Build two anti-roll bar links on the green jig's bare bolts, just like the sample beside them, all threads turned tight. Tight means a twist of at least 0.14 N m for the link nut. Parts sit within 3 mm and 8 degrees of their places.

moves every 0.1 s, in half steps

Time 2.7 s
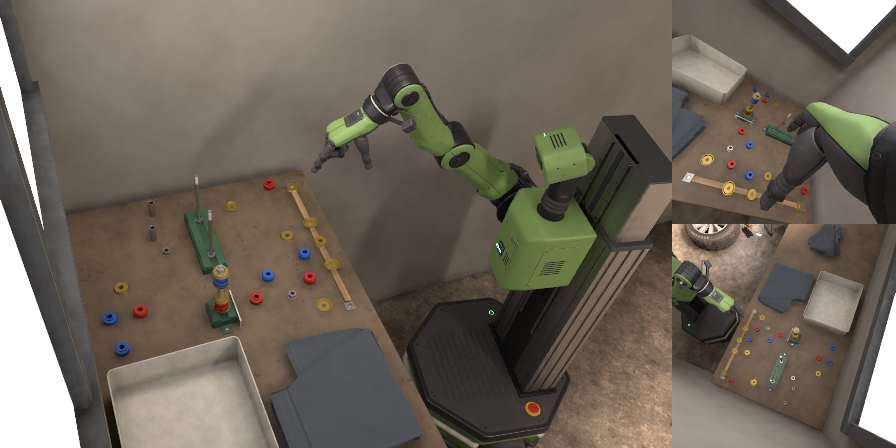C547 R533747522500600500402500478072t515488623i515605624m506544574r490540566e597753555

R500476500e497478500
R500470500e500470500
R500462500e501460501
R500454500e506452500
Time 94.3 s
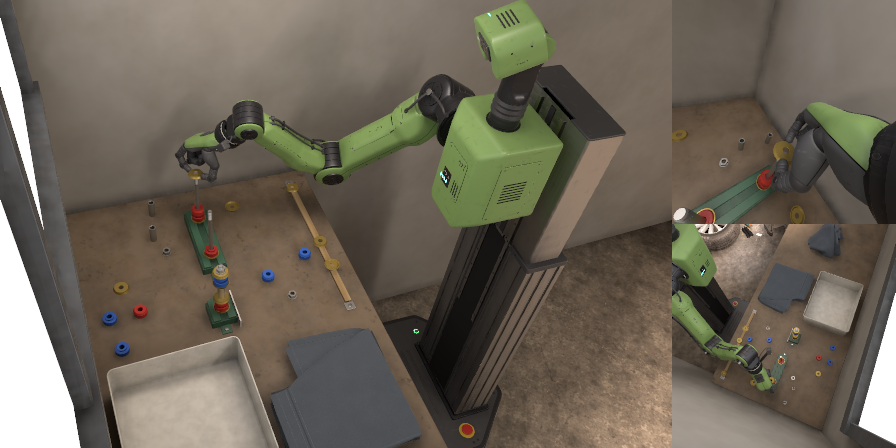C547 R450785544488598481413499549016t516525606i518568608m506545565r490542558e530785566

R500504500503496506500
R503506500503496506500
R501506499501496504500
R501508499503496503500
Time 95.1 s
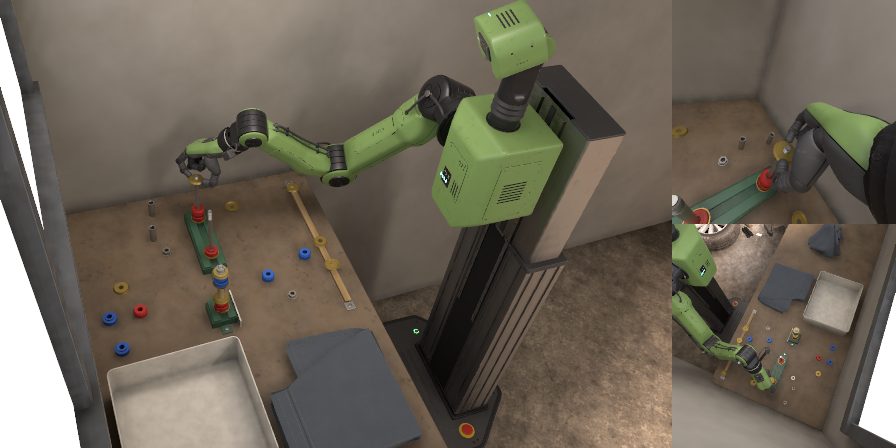C547 R450790545484597482411494546016t516525606i518568608m506545565r490542558e534788568

R501524499491508506500
R501532499484514510500
R501538501480516511500
R501538501484512510500
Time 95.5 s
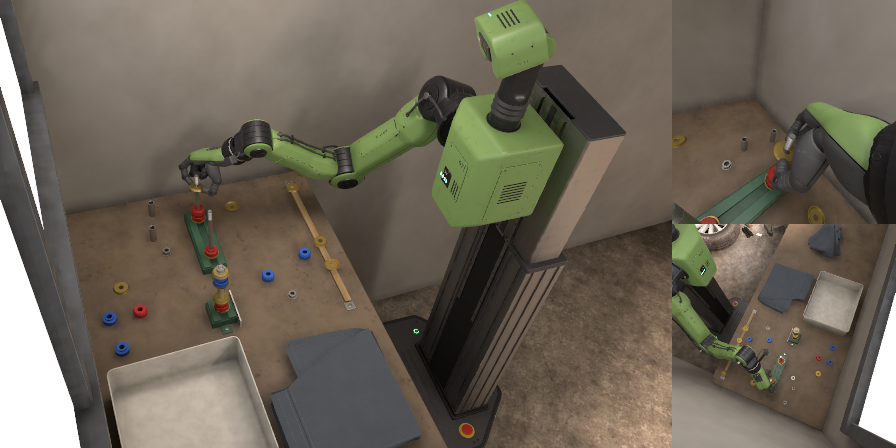C547 R450797544476593473416494555016t516525606i518568608m506545565r490542558e540791570

R500534500490506507500
R500548500494500503500
R500566500499496501500t501502499
R500568500
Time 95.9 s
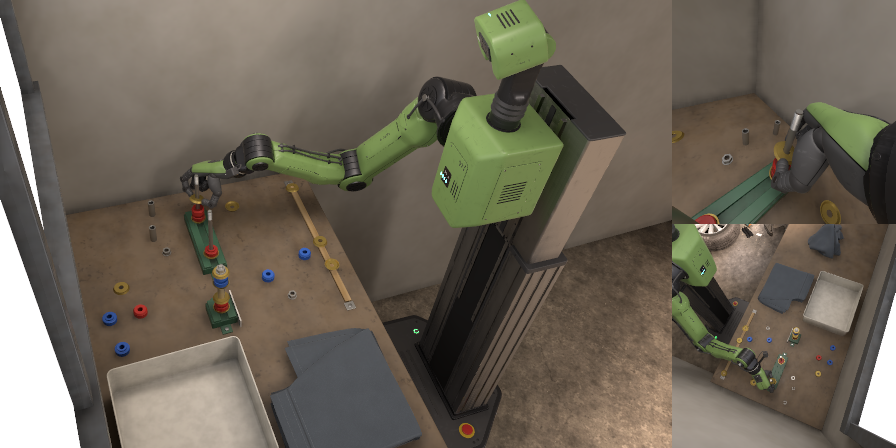C547 R450808544475592471416494554016t517525606i518568608m506545565r490542558e545795572

R500554500500496500500
R501528499
R501510499
hold
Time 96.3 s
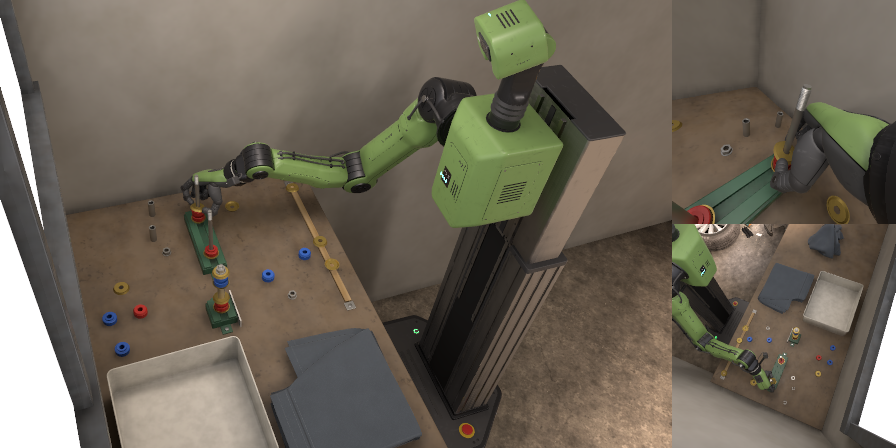C547 R450814544475592470416495553016t517525606i518568608m506545565r490542558e548796573

hold
hold
hold
hold
R499498501
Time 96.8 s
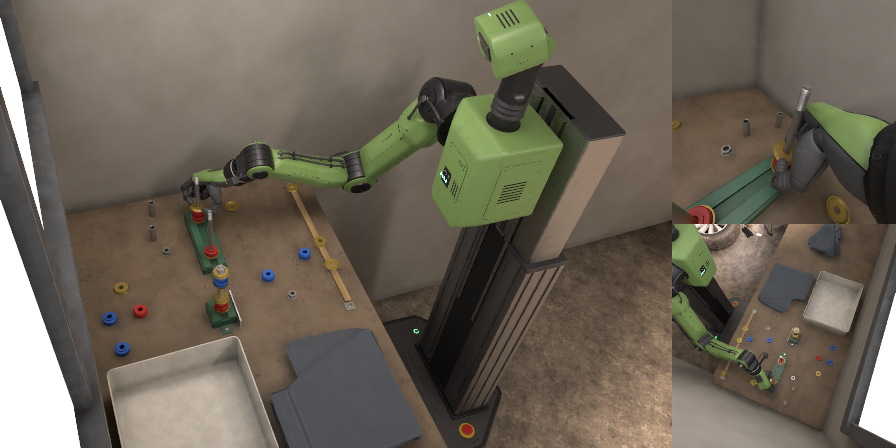C547 R450813544475592470416495553016t517525606i518568608m506545565r490542558e548796573

hold
hold
hold
Rt500501501i500496501
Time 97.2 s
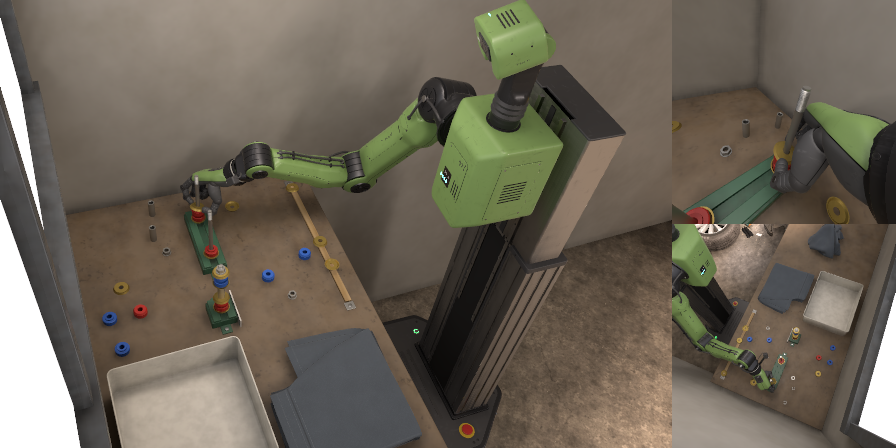C547 R450813544475592470416494553016t517525606i518568608m506545565r490542558e548796573

Rt501498508i498504510m500499502
Rt500485516i497520517m500499505r500500502
Rt498474517i497532514m500500506r500499505
Rt498471510i500528506m500500506r500499506
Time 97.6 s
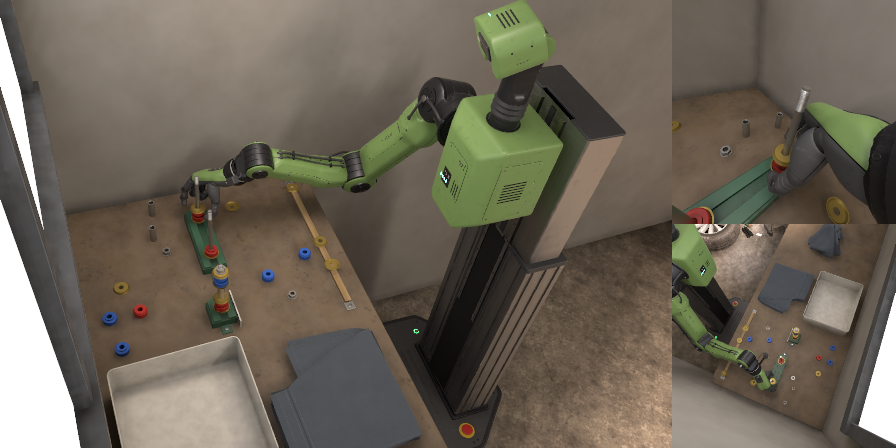C547 R450813544475592470416494553048t517506624i514594626m506544570r490541561e548796573

Rt500476502m500500505r500499505
Rt499487498i501508498r500499504
Rt499493498
Rr500500501
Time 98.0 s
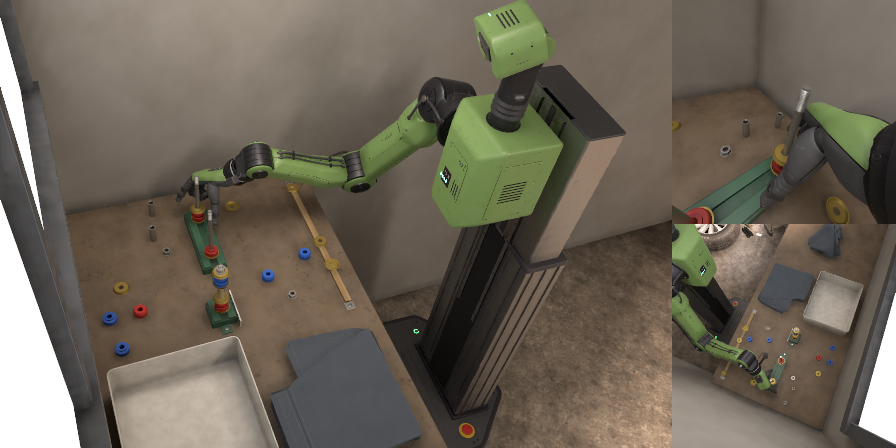C547 R450813544475592470416494553071t516488623i515605624m506544574r490540566e548796573

hold
hold
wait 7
R504476507501502501500t500510502i500490502
R508450517504504504500t500518502i500482502
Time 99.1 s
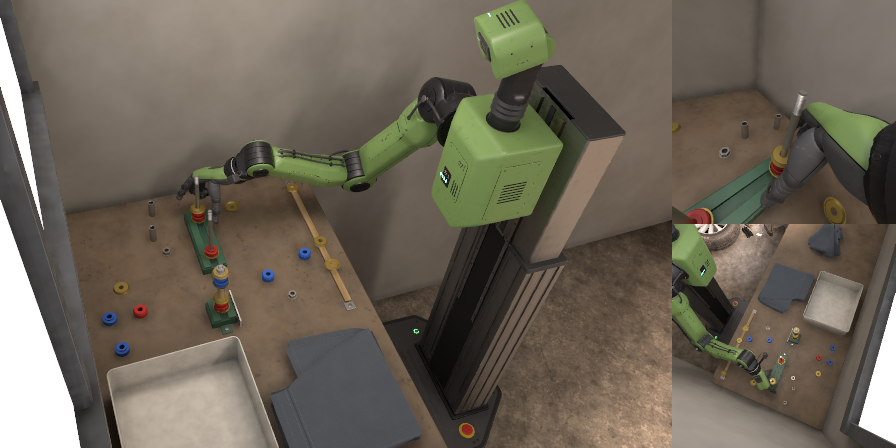C547 R450810545474592471416493554065t515492624i515601625m506544574r490540566e548796573

R513422518506502506500
R514406511508500506500t500512500i500488500
R510404496508494506500t500510500i500489500
R506414480510490504500t500502500i500498500
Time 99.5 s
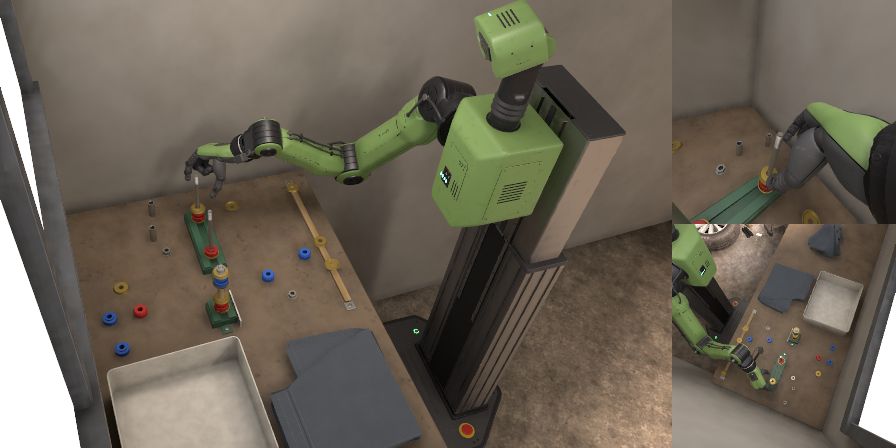C547 R453792547470592476416486552039t515509625i515583626m506544574r490540566e544793576

R494436463506486500500t500512499i500490499m500500499r500500499
R485458450501486496500t500502500i500497500m499500500r500500501
R472486432497484492500t500503500i500495500m500500501r500500501
R465506416496482487500t500502500i500496500m500500501r500500501
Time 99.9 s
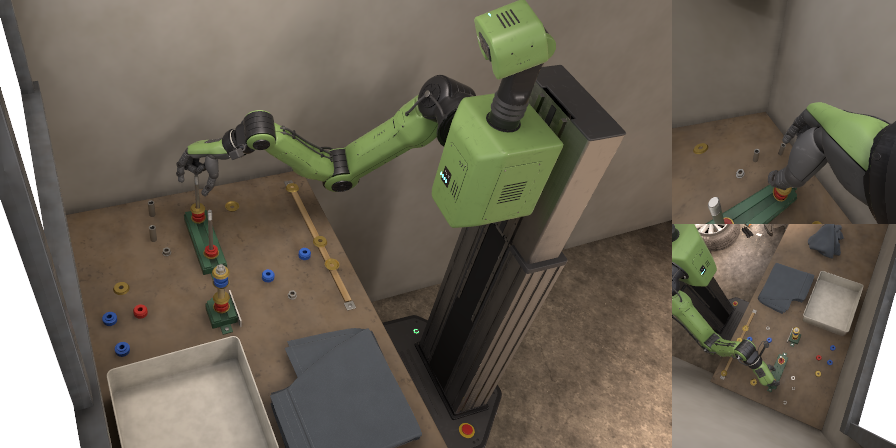C547 R449785535476593473410489543033t515513625i515578625m506544574r490540567e536790565

R459524408493480484500t501518497i502481497m500500498r500500497
R456536405493482484500t500502500i499500500m500500499r500500499
R456548408493484484500t500499500i500505500
R459554408493486484500m500500501
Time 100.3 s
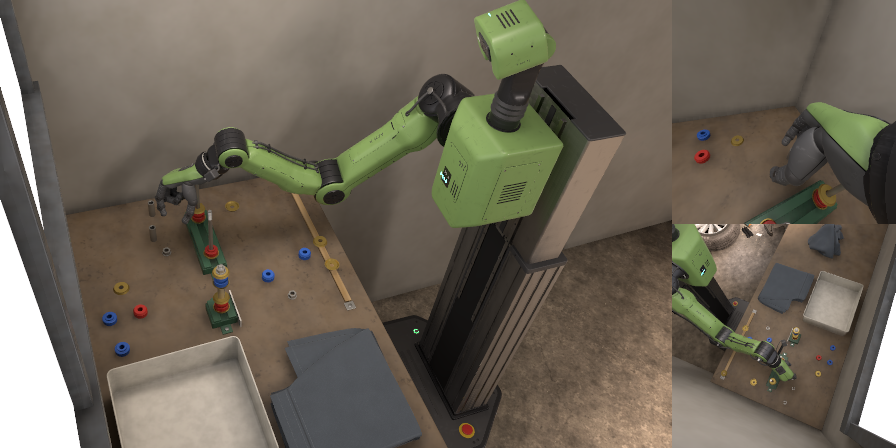C547 R441793516492594467405502531026t515518624i515575625m506544573r490540565e530785549

R461556409494486489500i500504500m500500501r500500501
R465558411493486493500
R468560411493486496500
R471560411493488499500
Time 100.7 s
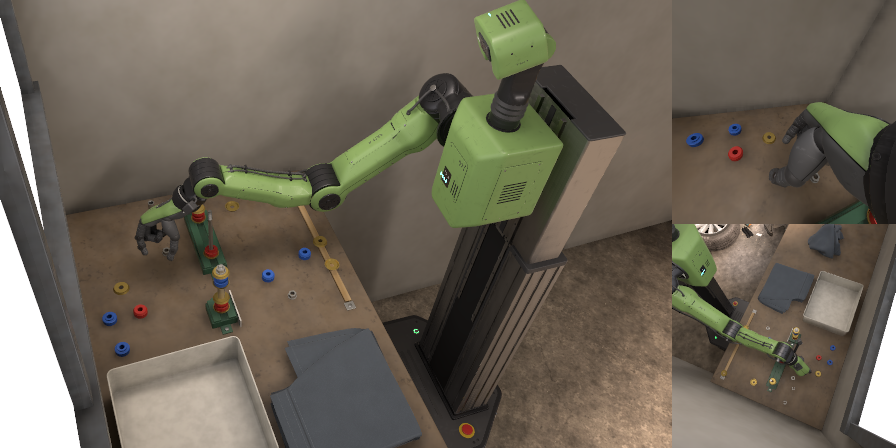C547 R435805497501593463403509521029t515517624i515577625m506544574r490540566e526778537

R472560412490488504500
R475562415490490510500
R480556429490492513500
R486544443490496513500
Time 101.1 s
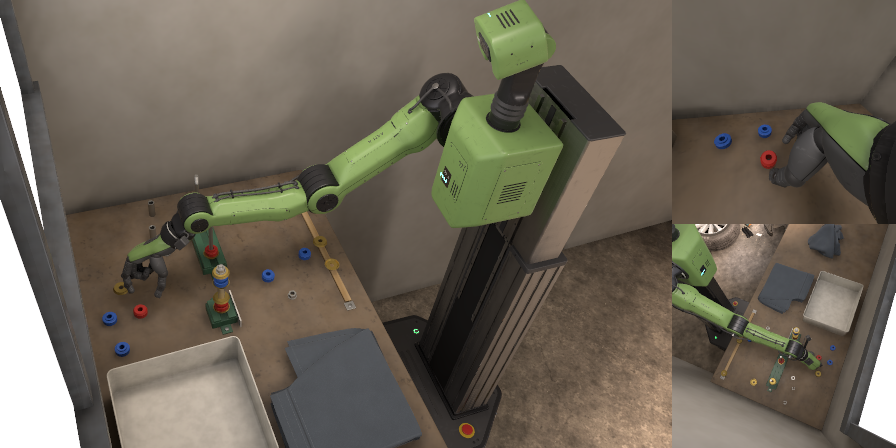C547 R430816480499590457401505513029t515517624i515577625m506544574r490540566e523771528

R490530465491498511500
R494520480494500508500
R496510493497500506500
hold
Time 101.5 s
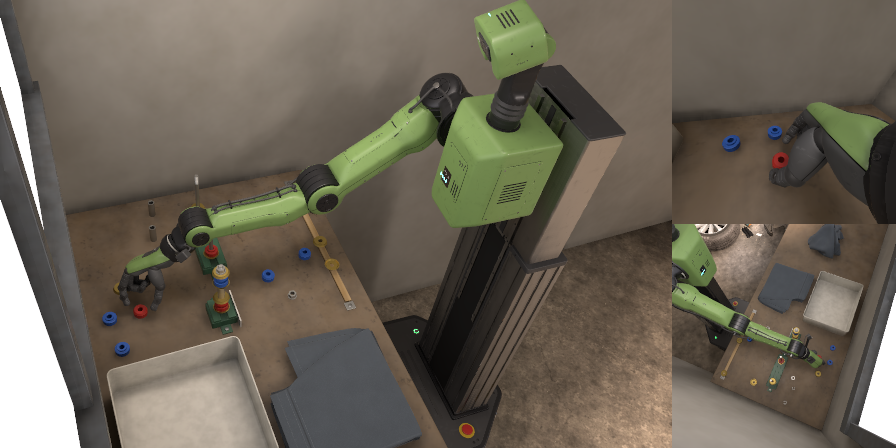C547 R429820476495588454401500512029t515517624i515577625m506544574r490540566e523769526

R500500500
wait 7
R500502500
hold
hold
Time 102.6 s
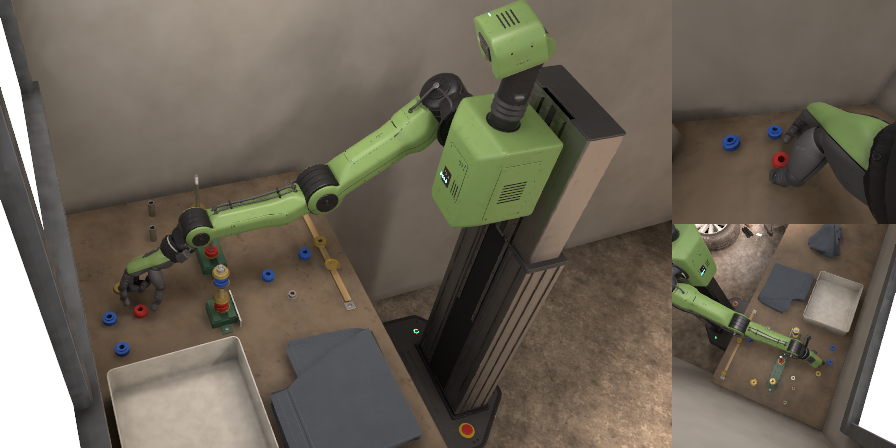C547 R429820476494588454401500512029t515517624i515577625m506544574r490540566e523769526

hold
R500514503
R500526503500502500500
R500530503
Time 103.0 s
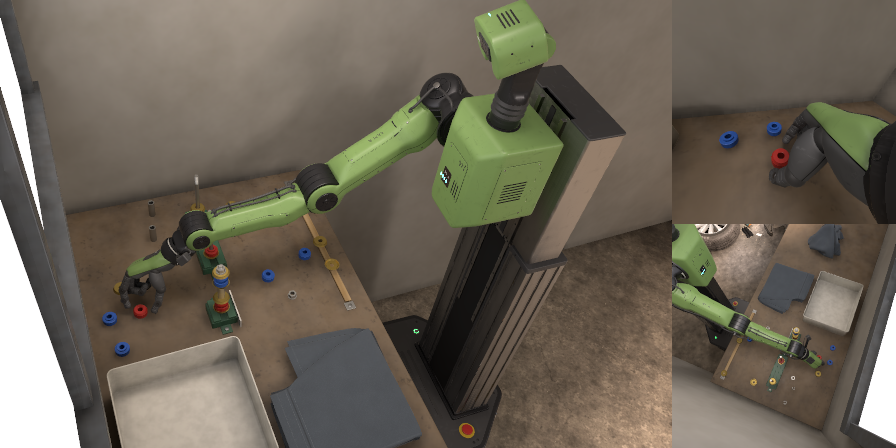C547 R429823476494588453401500513029t515517624i515577625m506544574r490540566e522769526

R499522501
hold
R500502500
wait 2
Rt500505500i500497500
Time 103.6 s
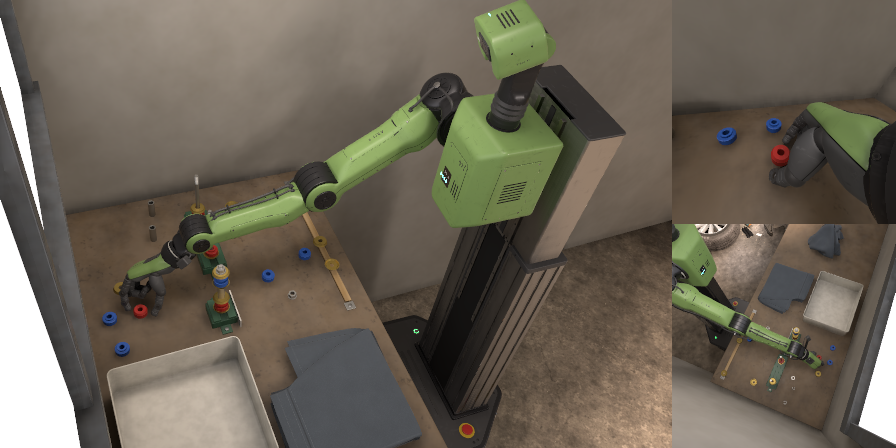C547 R429826476494588454401500513029t515517624i515577625m506544574r490540566e522767526

Rt500513500i500489500
Ri500489500
Rt500510500i500489500
Rt500501499i500498499
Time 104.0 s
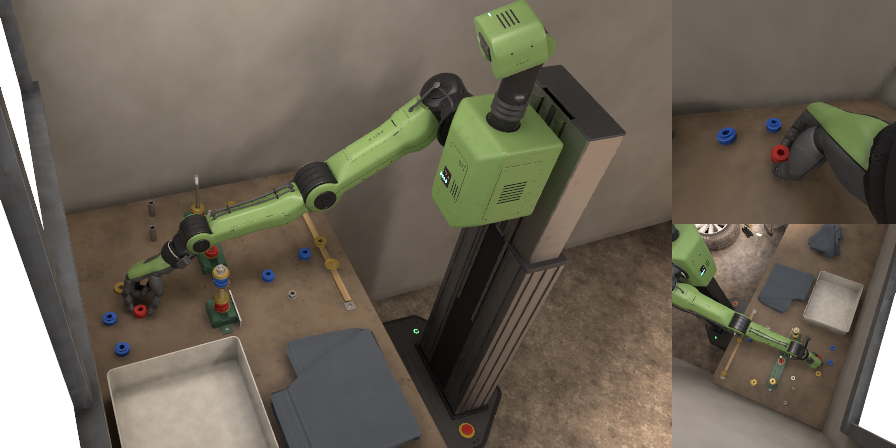C547 R429826476494588454401500513014t515527625i515569626m506544574r490540566e522767526

Rt500505498i501495498m500500498r500500498
Rt501510497i502491497m500500497r500500497
Ri501491498
Ri501491498m500500497r500500497
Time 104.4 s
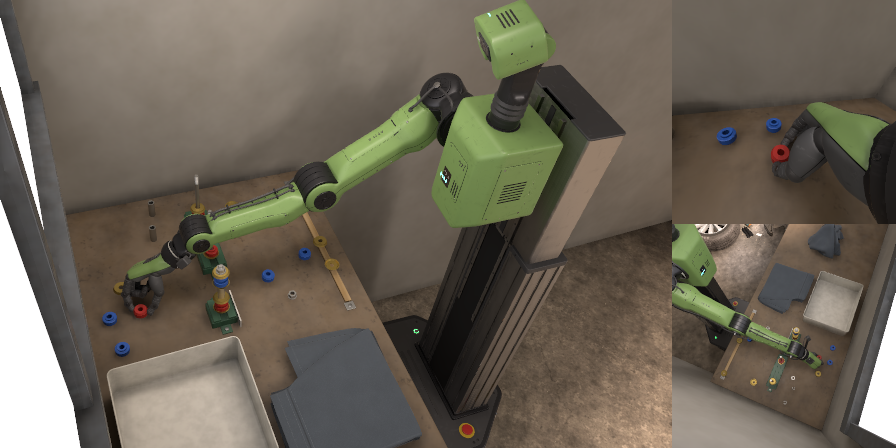C547 R429826476494588454401500513013t515527624i516568625m506544572r490540564e522767526

R500494500m500500497r500500497
R500486500i501490498m500500497
R503474503503500497500m500500497r500500497
R507466507504498493500
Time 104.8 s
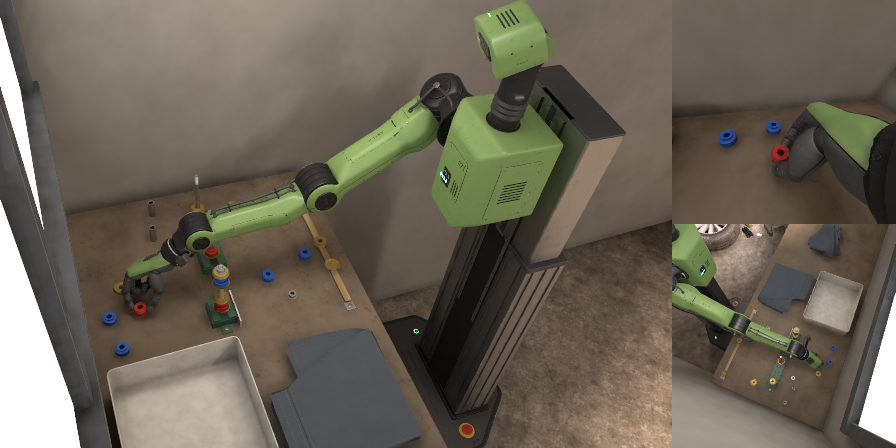C547 R429823476495589454401501513013t515527624i516568625m506544568r490540561e522769526

R513454516504500493500t501510498m500500497r500501497
R517444526
R523436534500504500500m500500497r500501498
R528434540499506501500
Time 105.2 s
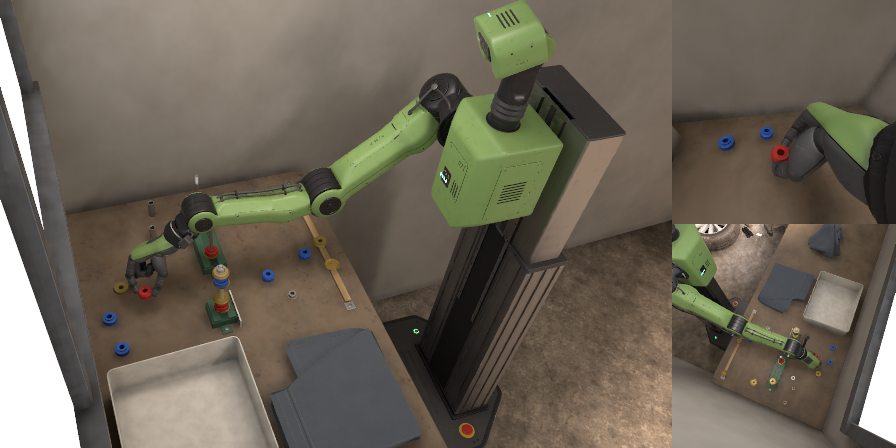C547 R432812481497590456401503514013t515527624i516568625m506544565r490541558e526775529

R534432545497508503500m500501498r500501499
R538428552497510503500
R545424560497512503500
R549422561497512503500r500501499
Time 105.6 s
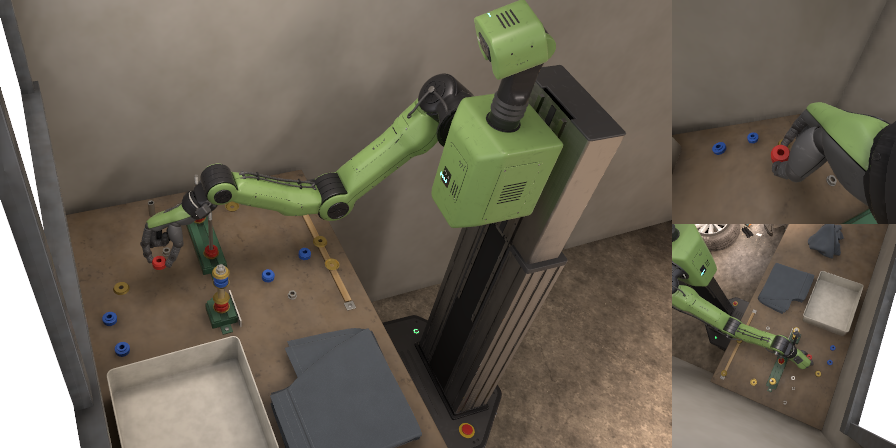C547 R440797492491589455402501521014t515528624i516568625m506545563r490542557e531783535

R554422562499512504500
R556424562500514503500
R559432565499514501500
R561442564499516501500
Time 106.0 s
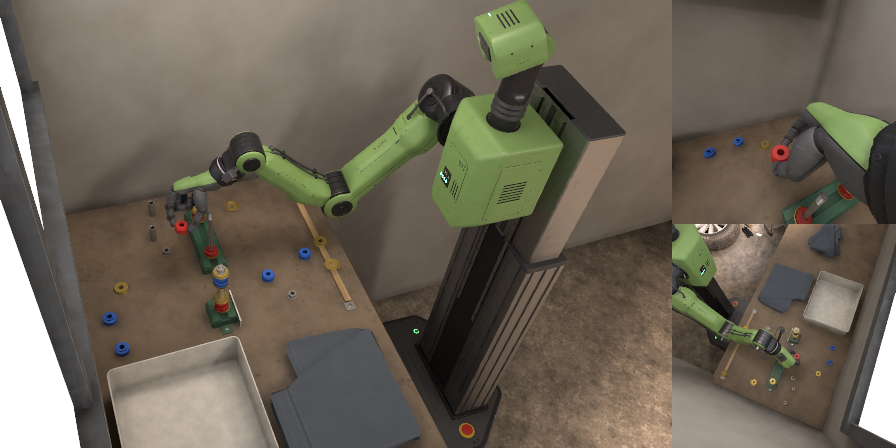C547 R451782506485588455405499531014t515528624i516568625m506545563r490543556e534788543

R556462560499516501500
R551482551500514500500
R538500535501510499500
R524510521501506496500
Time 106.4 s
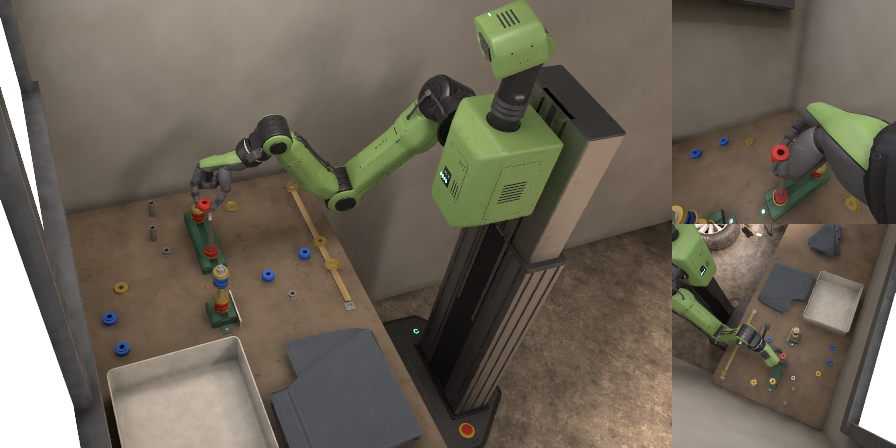C547 R461777517480588456408499540014t515528624i516568625m506545563r490543556e538791550

R510510510
R503504503
hold
hold
hold
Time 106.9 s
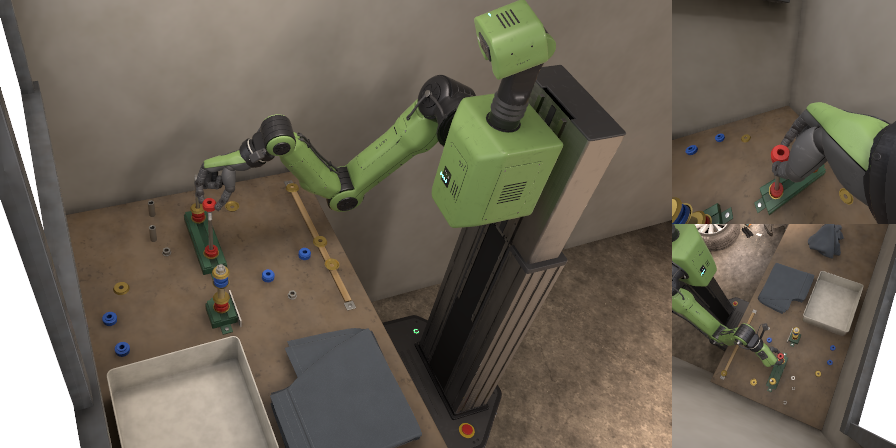C547 R463778518481588457409500541014t515528624i516568625m506545563r490543556e538792552

R500506500
R500512497
R501518499
R501520499
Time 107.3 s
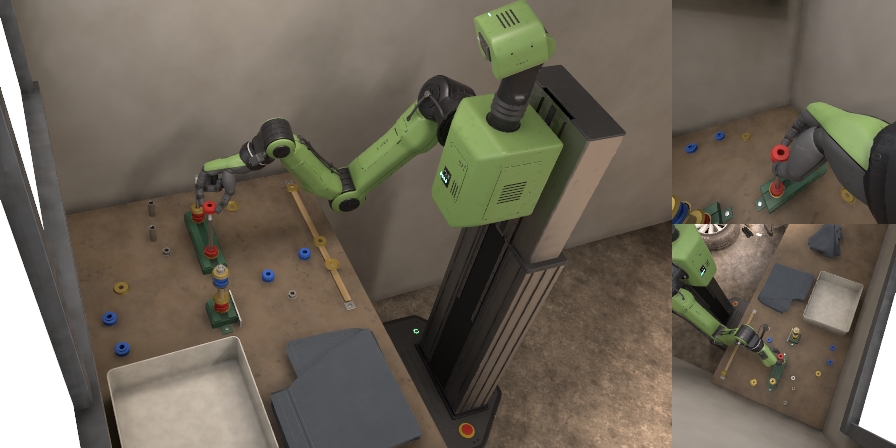C547 R463781518481588457409500541014t515528624i516568625m506545563r490543556e540793552

R500534500
R500552500501498499500
R500576500
R500590500500498500500
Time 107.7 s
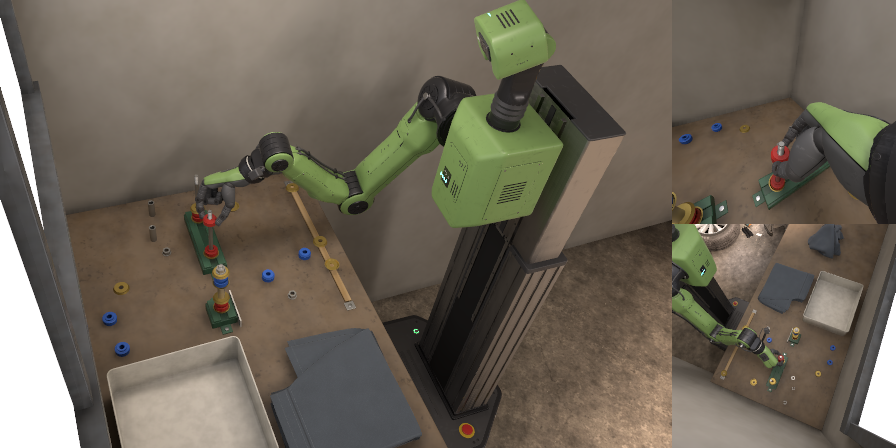C547 R463793518482589457408501540014t515528624i516568625m506545563r490543556e545797554

R500596500499498501500
R501590499499498501500
R501570499500498500500
R500550500
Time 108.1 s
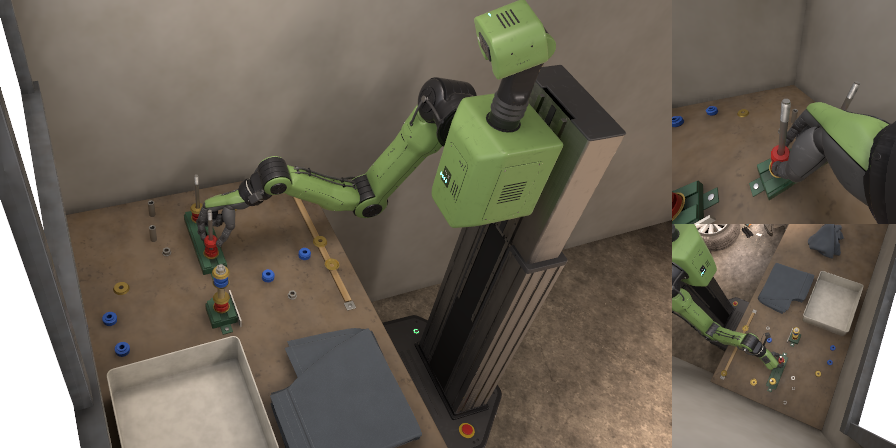C547 R463810518483588456407501538014t515528624i516568625m506545563r490543556e555801557

R500526500
hold
R500498500
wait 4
R500498500
hold
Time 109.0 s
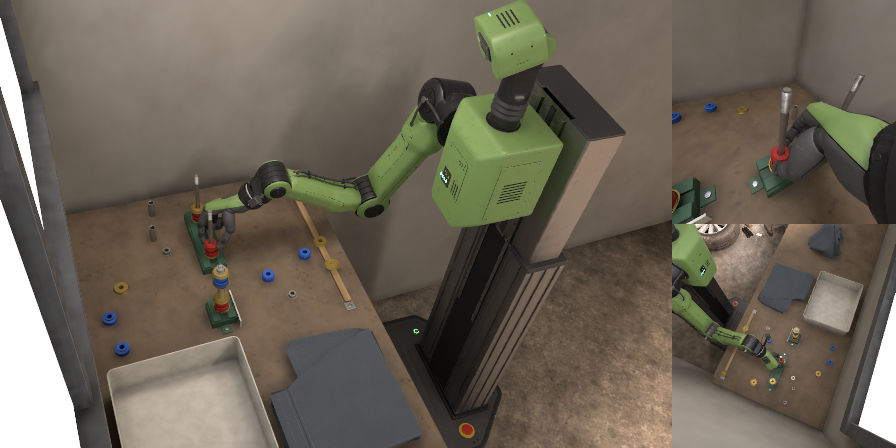C547 R463812518483588456407501538014t515528624i516568625m506545563r490543556e556802557

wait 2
R500498500t501505499i500495499
Rt501500500i500499500
R500498500t500498500i500502500
R503498503t500497500i501503500
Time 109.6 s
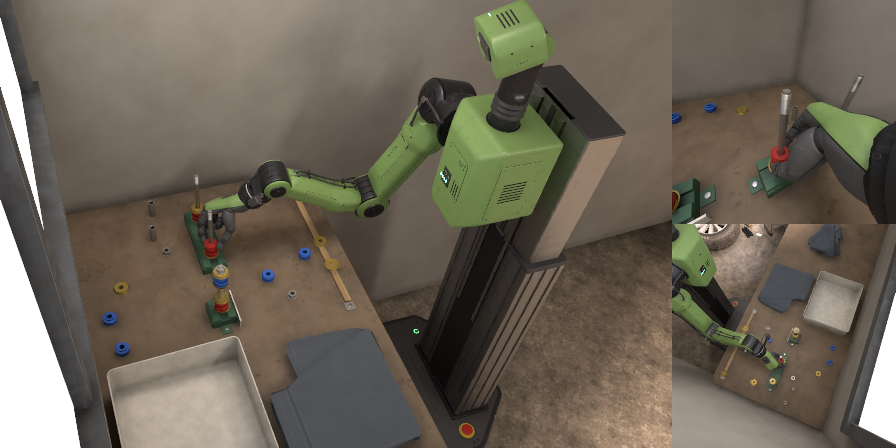C547 R463812518483588456407501538016t516526624i515569625m506545563r490543556e556802557

R511492523504502499500t499497500i500504500
R524488544510504499500t500492500i500507500m500499503r500499502
R545480560513506496500t500492500m500500506r500498506
R563474564516506493500m500498507r500498508
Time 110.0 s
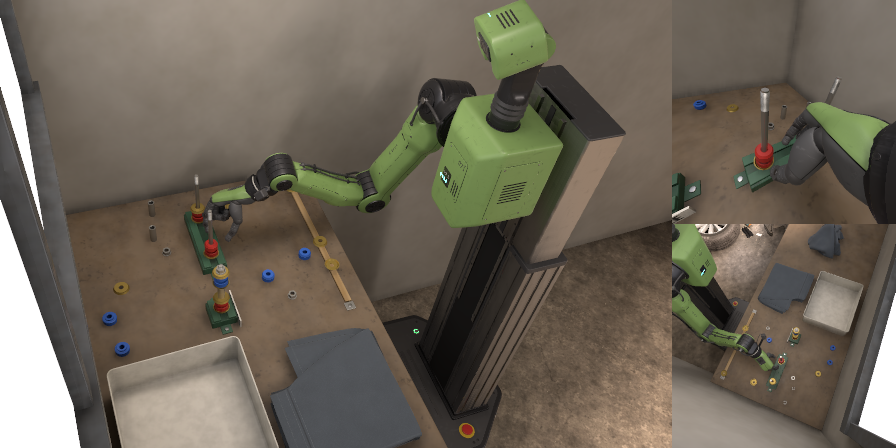C547 R468810526483591462409500540025t515520624i515576625m506544566r490542558e558802563

R575470561516508490500m500500506r500498506
R580470558516508490500m500500505r500499504
R585468557516508490500r500500503
R583468555516508490500m500500502r500500502
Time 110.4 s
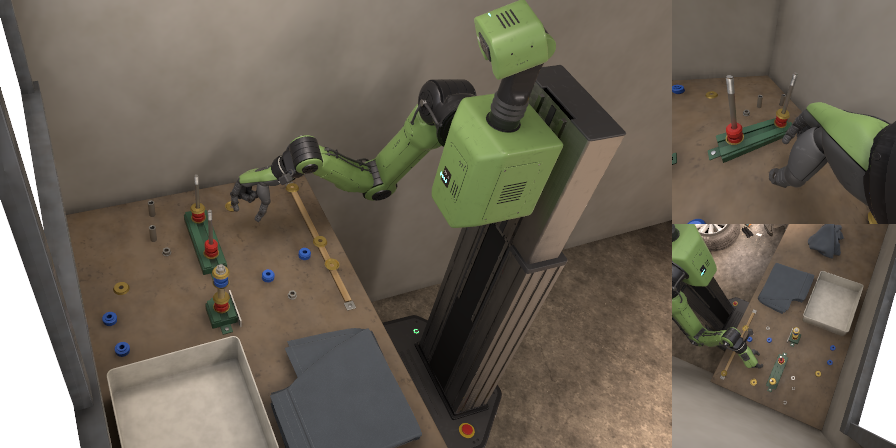C547 R484803539486595473411500545029t515517624i515577625m506544573r490540565e562802575

R579470551514508492500m500500501
R568474543513506493500m500500501
R541486527509504494500
R516496510
